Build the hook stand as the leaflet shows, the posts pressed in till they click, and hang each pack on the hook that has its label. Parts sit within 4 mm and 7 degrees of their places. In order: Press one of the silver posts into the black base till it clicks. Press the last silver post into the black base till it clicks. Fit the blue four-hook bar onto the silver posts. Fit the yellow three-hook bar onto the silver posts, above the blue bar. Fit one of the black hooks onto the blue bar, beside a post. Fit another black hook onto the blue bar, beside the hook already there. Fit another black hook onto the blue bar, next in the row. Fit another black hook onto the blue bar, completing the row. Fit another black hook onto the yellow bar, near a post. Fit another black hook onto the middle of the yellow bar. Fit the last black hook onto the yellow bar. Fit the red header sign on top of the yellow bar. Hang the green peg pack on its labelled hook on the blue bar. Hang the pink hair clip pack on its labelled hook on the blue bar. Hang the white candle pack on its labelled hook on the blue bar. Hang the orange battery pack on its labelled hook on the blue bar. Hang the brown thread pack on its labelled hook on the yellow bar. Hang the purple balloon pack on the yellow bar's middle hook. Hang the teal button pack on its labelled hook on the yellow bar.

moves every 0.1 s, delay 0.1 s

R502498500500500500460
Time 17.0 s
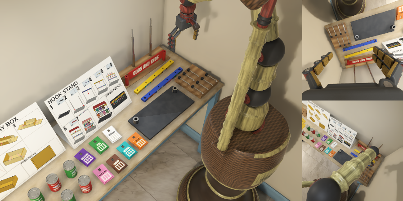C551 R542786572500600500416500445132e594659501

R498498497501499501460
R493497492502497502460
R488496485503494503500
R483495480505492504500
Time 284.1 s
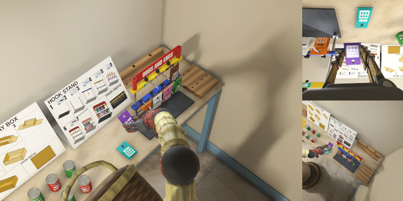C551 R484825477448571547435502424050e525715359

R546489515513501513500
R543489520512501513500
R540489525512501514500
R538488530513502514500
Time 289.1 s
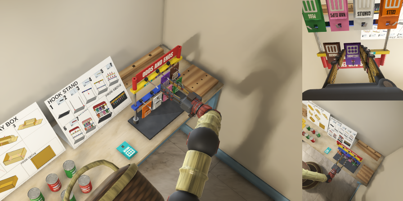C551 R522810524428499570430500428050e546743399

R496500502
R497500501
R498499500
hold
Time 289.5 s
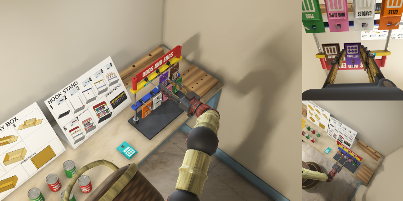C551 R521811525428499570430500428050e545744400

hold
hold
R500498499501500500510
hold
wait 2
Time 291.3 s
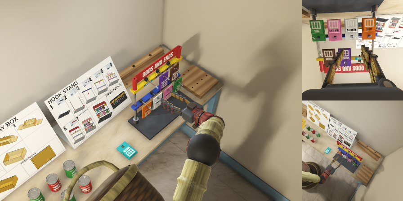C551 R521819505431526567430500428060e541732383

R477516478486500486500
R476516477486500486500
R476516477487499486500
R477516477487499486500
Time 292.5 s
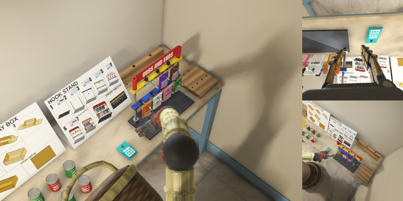C551 R491842478468589531432501427060e521714375

R478516477486500487500
R479516477487500487500
R479515478488500487500
R482513481489500488500
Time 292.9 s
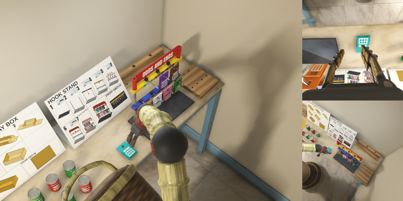C551 R482850468486598513432500427060e512716381

R486510485491500491500
R490507488493500494500
R494504492496500496500
hold
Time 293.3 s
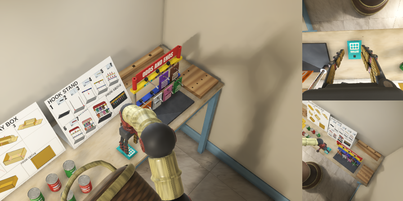C551 R476854463499600501432500427060e506718386

hold
R501498499
hold
hold
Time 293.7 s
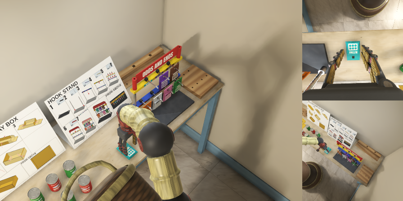C551 R476854462500600501432501426060e506719386

hold
hold
R501499500
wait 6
R500505500499500500500
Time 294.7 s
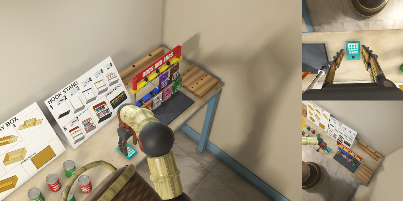C551 R476855462500600501432501426060e506719386

R498512500
R498517501
R499517500
R500514499
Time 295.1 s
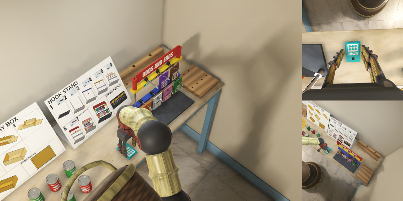C551 R475860463500600500432500426060e505721389

R500509499
hold
R501500499
hold
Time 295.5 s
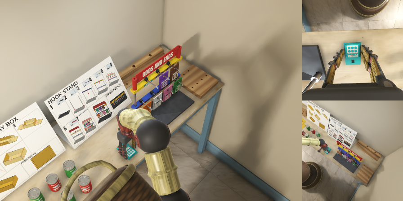C551 R475864463500600500432500426060e504723392

hold
R500498500500501500487
hold
hold
R501499499
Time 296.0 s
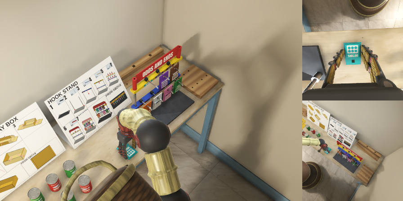C551 R475864463500600500432500427060e504723392

hold
hold
hold
R501499499500499500496
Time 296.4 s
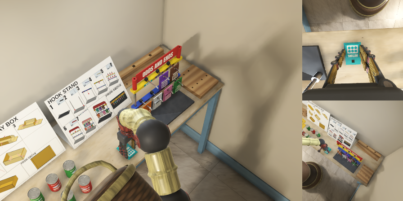C551 R475864463500600500432500427051e504723392

R501498499
R501490499
R502480500501501501500
R507470504503501503500
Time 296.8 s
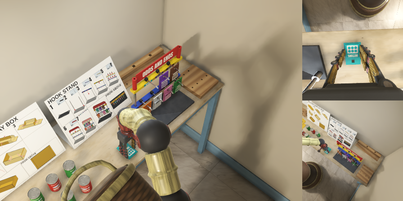C551 R475860463500600500432500427050e505721389

R514467508506500506500
R522468512509500510500
R527471515512500513500
R528474516513500513500
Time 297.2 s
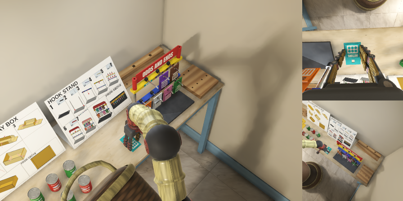C551 R483848468486598513432500427050e514715379

R525476515513500513500
R522478515513500513500
R522480514513500513500
R522480514513500513500
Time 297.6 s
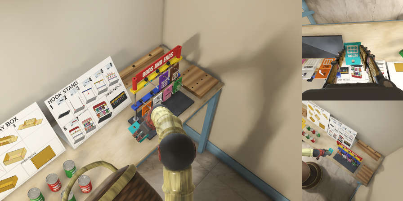C551 R493839474467589530432500427050e522713370

R521479513513500513500
R521479513513500513500
R521480513513500513500
R520480514514500514500
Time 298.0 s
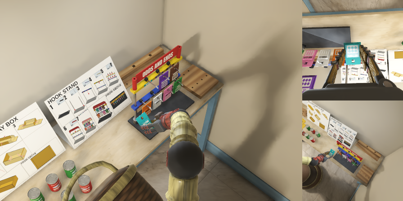C551 R501832480453577544431500427050e526714367

R519481513514501514500
R519481513514501513500
R517481513513500513500
R515482513513500514500
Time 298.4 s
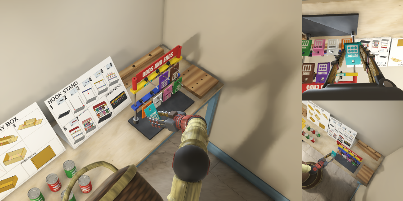C551 R509824486440556558431500428050e531719366

R514483513513500514500
R513484513514500514500e514514520
R511485512514500514500e514514524
R510487512513501514500e514516524
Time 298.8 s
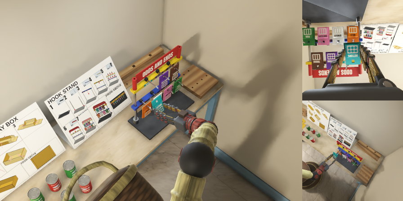C551 R516817493431527567431500428050e538726375

R509487512513501513500
R505488513512500512500
R500489514510500510500
R493493513506500506500
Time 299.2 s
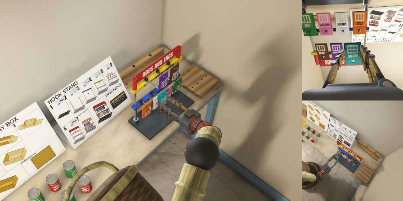C551 R519812499429503570430500429050e542733384

R489495510502500503500
R492496505
hold
hold
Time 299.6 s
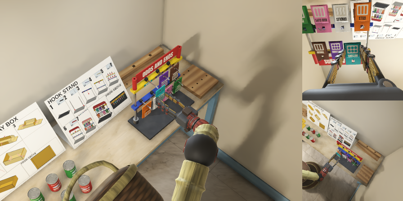C551 R516811503429500570430500429050e542735386

hold
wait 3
R499498498
hold
R499498498
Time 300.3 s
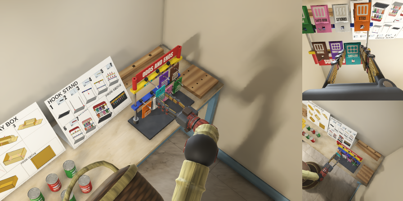C551 R516811502429500570430500429050e542735386

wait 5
R499497499
R497496501
R496495502501500501500
R495496502
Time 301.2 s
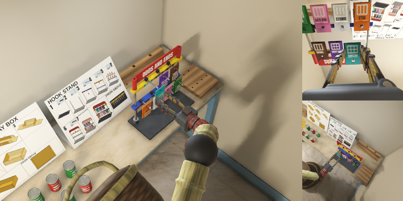C551 R516811503429500570430500429050e541735386

R495497502
R495498502
R496498502
R497497503
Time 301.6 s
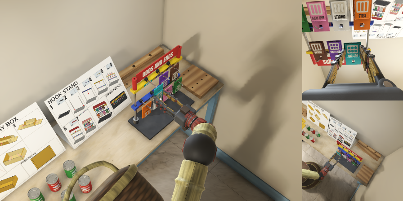C551 R514810504429499570430500429050e541735387

R497496503
R496496502
R496497502
R496497502
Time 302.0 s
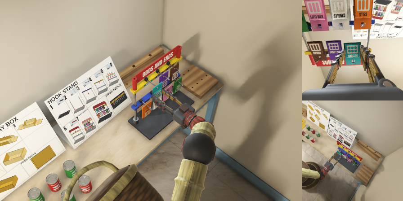C551 R512810506429499570430500429050e540735388

R496498502
R495498502
R495499503
R496499503
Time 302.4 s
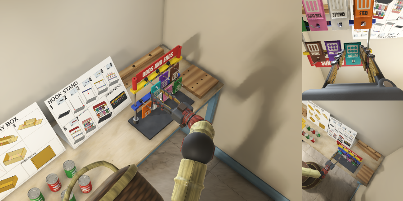C551 R510809508429499570430500429050e539735389

R496499502
R496498502
R495499502
R495499503
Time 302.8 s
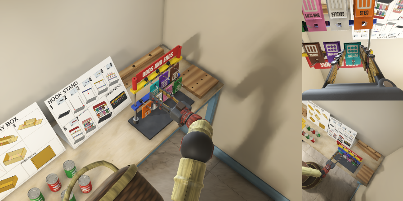C551 R509810509429499570430500429050e539736390

R496500503
R497499502
R498499500
hold
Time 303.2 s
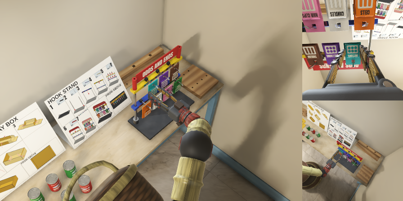C551 R507810511429499570430500429050e538736391

hold
R500499499500500500511
hold
hold
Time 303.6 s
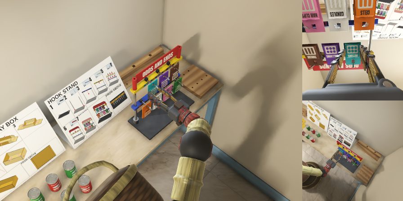C551 R507811511429499570430500429050e538737391

R499497498
hold
hold
R503499496
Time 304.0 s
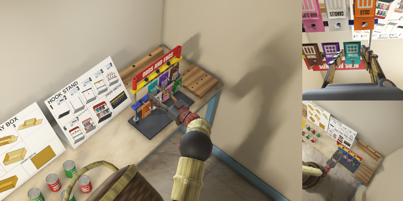C551 R507810511429499570430500429061e538736391

R508499491
R515498484
R522498477
R527498472
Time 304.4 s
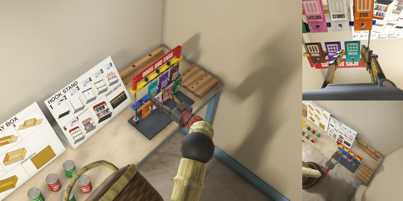C551 R512811507429499570430499429061e540736389

R531498468
R531498469500499500500
R527499472
R521499478
